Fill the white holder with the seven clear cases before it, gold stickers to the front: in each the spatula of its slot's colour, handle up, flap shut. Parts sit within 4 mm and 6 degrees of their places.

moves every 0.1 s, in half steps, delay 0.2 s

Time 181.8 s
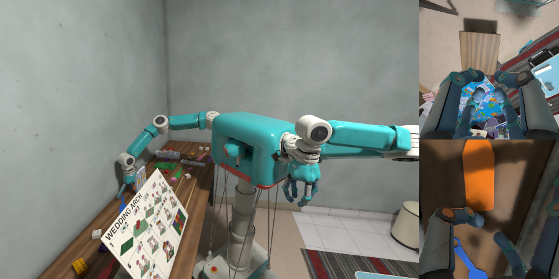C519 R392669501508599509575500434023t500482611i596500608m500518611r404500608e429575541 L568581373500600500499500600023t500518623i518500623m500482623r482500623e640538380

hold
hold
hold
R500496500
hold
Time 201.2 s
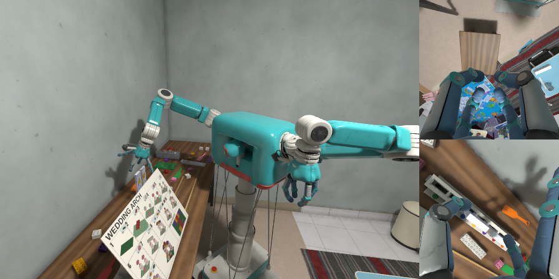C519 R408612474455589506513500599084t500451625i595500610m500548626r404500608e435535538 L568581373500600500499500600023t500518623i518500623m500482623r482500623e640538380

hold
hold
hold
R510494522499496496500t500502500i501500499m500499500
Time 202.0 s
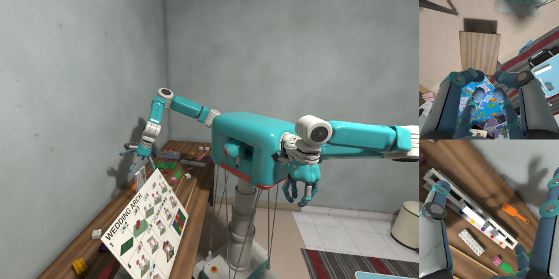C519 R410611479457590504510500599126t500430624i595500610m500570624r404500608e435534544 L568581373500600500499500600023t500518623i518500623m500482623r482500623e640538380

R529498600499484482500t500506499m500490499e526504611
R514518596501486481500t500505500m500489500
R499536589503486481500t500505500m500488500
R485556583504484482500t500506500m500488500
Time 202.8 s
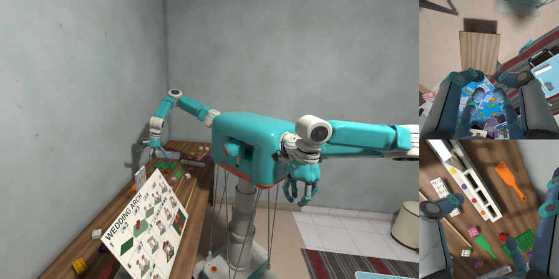C519 R416621518482598499487499599080t500450623i594500610m500543623r404500608e444539583 L568581373500600500499500600023t500518623i518500623m500482623r482500623e640538380

R465574568502486485500t500510500m500496500
R473558553501488489500t500502500m500494499
R483540538502492491500t500511498i499500500m500481495r503500503
R493518519501496496500t500505500i502500498m500499500r499500500
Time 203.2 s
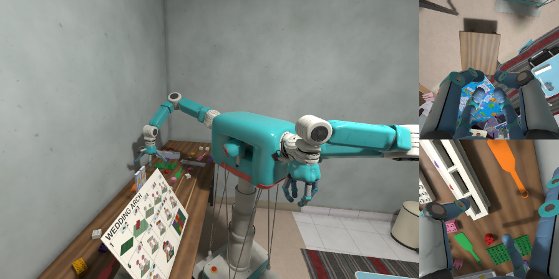C519 R409639534496600499476500597064t500459623i594500610m500536623r404500608e443545586 L568581373500600500499500600023t500518623i518500623m500482623r482500623e640538380

R498504507t500511498i501500499m500488497r502500502
Rt500500501m500508502r499500499
hold
Ri503500497
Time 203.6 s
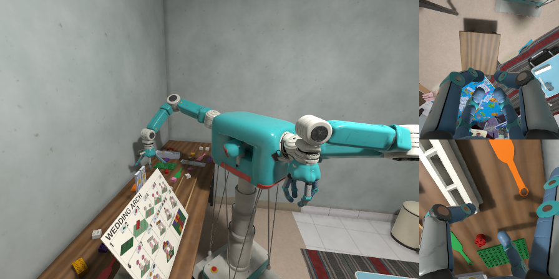C519 R407645539500600500472500596046t500468622i593500612m500527622r404500609e442547586 L568581373500600500499500600023t500518623i518500623m500482623r482500623e640538380

hold
R501496498
Ri502500498e498494492
R501496498i502500498
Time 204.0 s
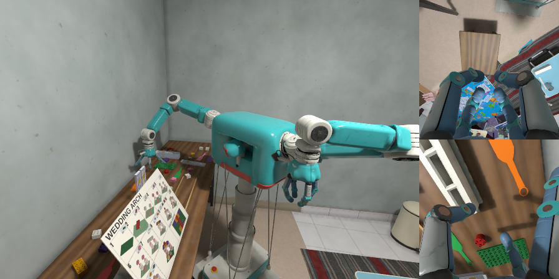C519 R407645539500600500472500596053t500467623i593500612m500533623r405500610e442547586 L568581373500600500499500600023t500518623i518500623m500482623r482500623e640538380

Ri502500498
Ri504500496
hold
B500500497
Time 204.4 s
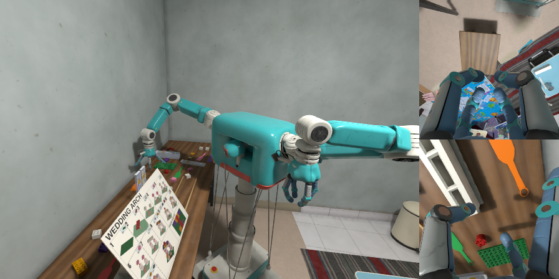C519 R407644539500600500472500596053t500467623i591500613m500533623r405500610e442546585 L568581373500600500499500600023t500518623i518500623m500482623r482500623e640538380

B500500488
B500500473
R501498504 L501498502 B500500458
R502498506 B500498447
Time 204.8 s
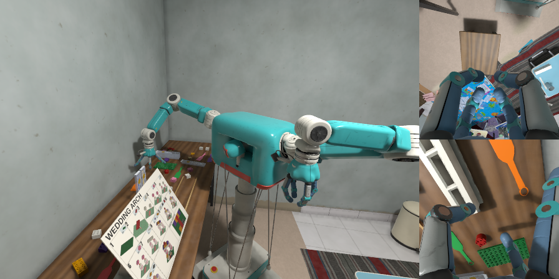C519 R407644540500600500473500596053t500467623i592500612m500533623r405500610e443546586 L567581373500600500500500600023t500518623i518500623m500482623r482500623e639538379

B500497438
L498498501 B500497430
B500495427
L498498501 B501493426
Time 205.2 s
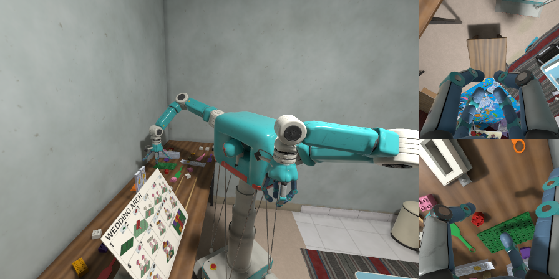C519 R416644561500600500488500599053t500467623i592500612m500533623r405500610e458546601 L549581372500600500515500599023t500518623i518500623m500482623r482500623e621538367

R501498502 B501491427
R501498502 B500490432
B499488442
R499496498 B498486451
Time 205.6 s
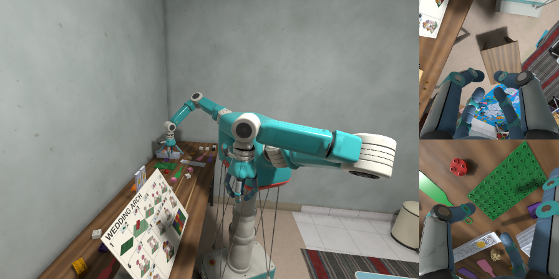C519 R434644590500600500510500599053t500467623i592500612m500533623r405500610e484546619 L521581376500600500537500593023t500518623i518500623m500482623r482500623e590538355

B497484461
L502498499 B497483472
R499498498 B497481484
hold
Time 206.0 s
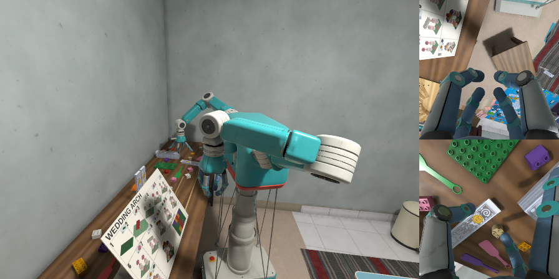C519 R449644606500600500525500597053t500467623i592500612m500533623r405500610e503546628 L503581381500600500550500587023t500518623i518500623m500482623r482500623e568538350

hold
L504496501
hold
hold
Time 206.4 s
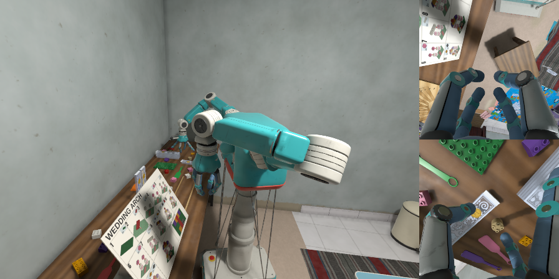C519 R451644609500600500528500596053t500467623i592500612m500533623r405500610e506546629 L500582383500600500553500585023t500518623i518500623m500482623r482500623e564538350

B500500500
hold
R501512498
R517530502 L502498501
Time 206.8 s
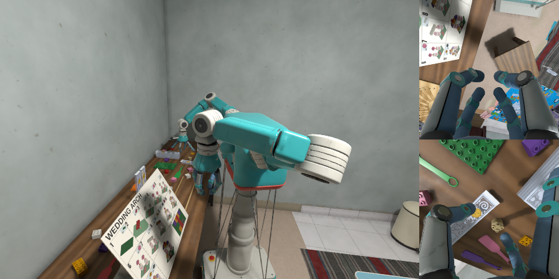C519 R451644608499600500528500596053t500467623i592500612m500533623r405500610e505546628 L500581382499600500552500585023t500518623i518500623m500482623r482500623e564538350

R521528502 L505496503
R509514502
hold
hold
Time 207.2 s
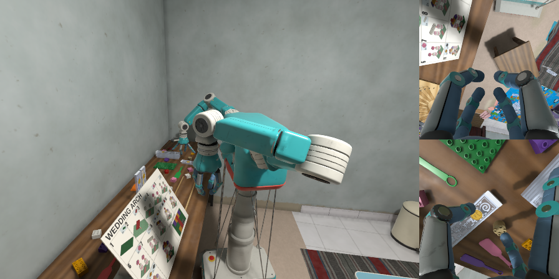C519 R453649608500600500527500596053t500467623i592500612m500533623r405500610e504548628 L500581383500600500552500585023t500518623i518500623m500482623r482500623e564538350

R502496499
hold
R498504499 L501498498
R496530499
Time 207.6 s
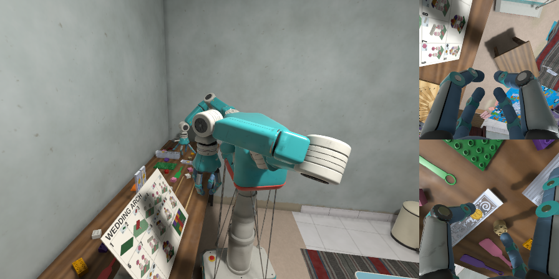C519 R454650609500600500528500596053t500467623i592500612m500533623r405500610e505548629 L500581383500600500553500585023t500518623i518500623m500482623r482500623e564538350

R498552501
R499560502
R498558501500498500500
R500550500
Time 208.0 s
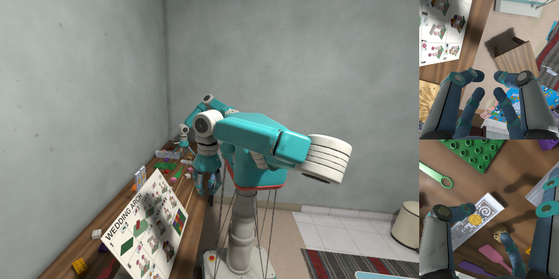C519 R453656608500600500528500596053t500467623i592500612m500533623r405500610e501551627 L500581382500600500553500585023t500518623i518500623m500482623r482500623e564538350

R500540500
R502522499
R500506500
hold
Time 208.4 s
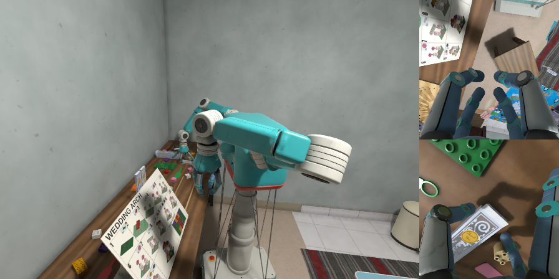C519 R453668609500600500527500596053t500467623i592500612m500533623r405500610e496557625 L500581382500600500553500585023t500518623i518500623m500482623r482500623e564538350

hold
Rt500505500m500495500
hold
Rt500505500
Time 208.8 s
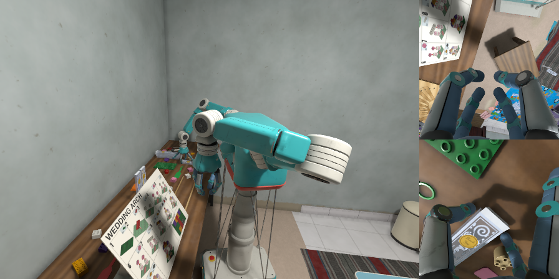C519 R453669609500600500527500596053t500467623i592500612m500533623r405500610e495558625 L500581382500600500553500585023t500518623i518500623m500482623r482500623e564538350

Rt500505500m500495500
Rt500505500m500495500
Rt500501500m500499500
R502492501i504500497m500499499r499500499
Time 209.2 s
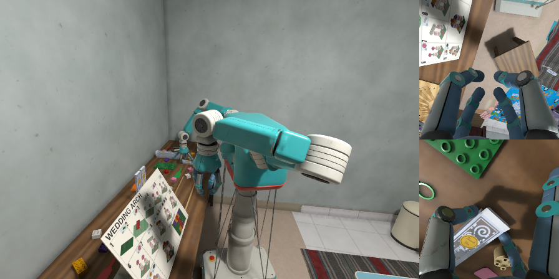C519 R453669609500600500527500596044t500472623i592500612m500529623r405500610e495558625 L500581382500600500553500585023t500518623i518500623m500482623r482500623e564538350

R504470501i503500497
R508442498r501500500e524466510
R512412497i501500499e544450517
R519392495i499500501e565452526
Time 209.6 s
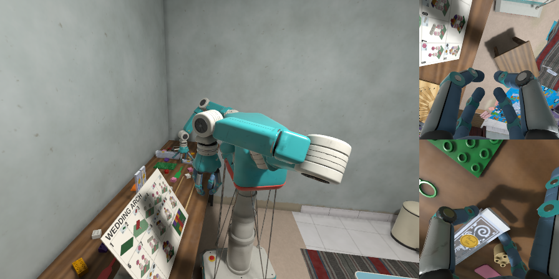C519 R453666609500600500527500596043t500472623i594500611m500529623r405500610e497556625 L500581383500600500553500585023t500518623i518500623m500482623r482500623e564538350

R529386492501500502500e583456529
R537384492502500506500
R547386489502500506500
R548386485502500506500
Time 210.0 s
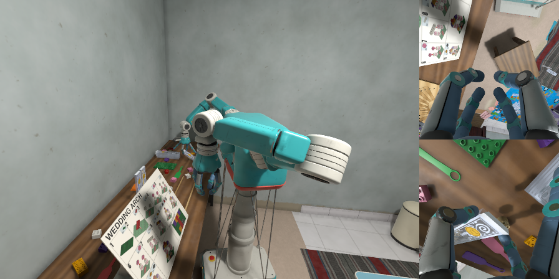C519 R457645607499600500527500596043t500472623i594500611m500529623r409500613e510546630 L500581383500600500553500585023t500518623i518500623m500482623r482500623e564538350

R542394480502500508500
R531406471502500506500
R505436441501498504500
R478466413501496504500
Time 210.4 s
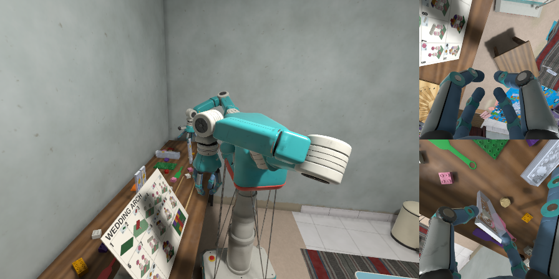C519 R466621604493600502527500596043t500472623i593500611m500529623r410500613e531544635 L500581383500600500553500585023t500518623i518500623m500482623r482500623e564538350

R463482394501496504500
R459488387501496504500e392464461
R458490385501496504500
R457490387499496504500
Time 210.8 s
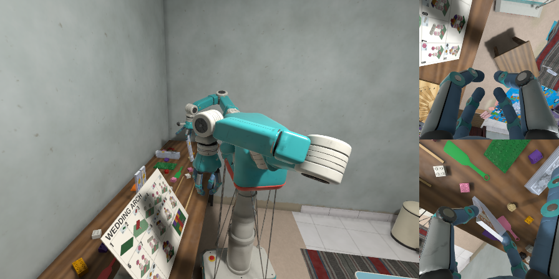C519 R462611584489599503524500597043t500472623i593500611m500529623r410500613e516539630 L500581383500600500553500585023t500518623i518500623m500482623r482500623e564538350

R457492387499496504500
R459492387499494504500
R458490385499494504500e411480410
R459490387501496504500e422480405
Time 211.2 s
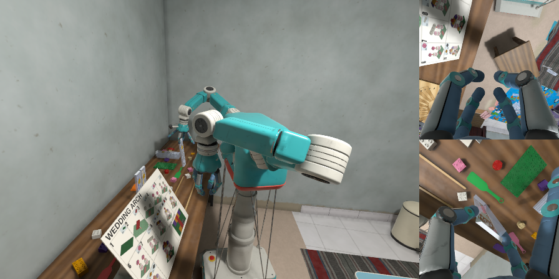C519 R453610563486599503522500598043t500472623i593500611m500529623r410500613e498534619 L500581382500600500553500585023t500518623i518500623m500482623r482500623e564538350

R459490387502496506500e429490401
R459490387500494506500e440496400
R459490387499494504500e447502398
R459490387499496504500e457502396
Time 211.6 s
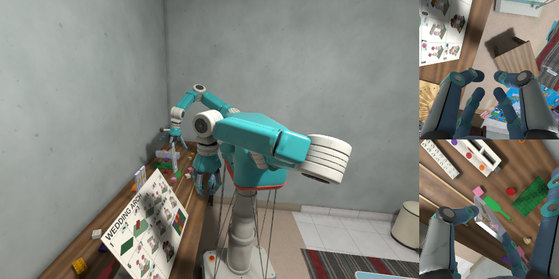C519 R444608538483598504518500598043t500472623i593500611m500529623r410500613e480531599 L500581382500600500553500585023t500518623i518500623m500482623r482500623e564538350

R460490391502496506500
R462490398500496506500
R472492421499496504500
R481494445
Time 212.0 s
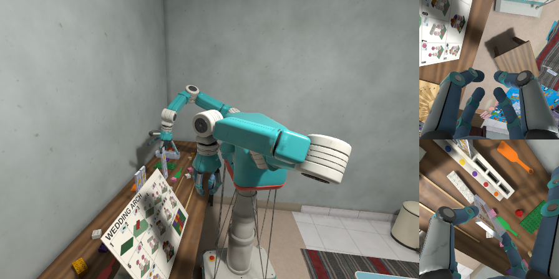C519 R434607513480598504515499599043t500472623i593500611m500529623r410500613e470531576 L500581382500600500553500585023t500518623i518500623m500482623r482500623e564538350

R491496474
hold
hold
R502496501
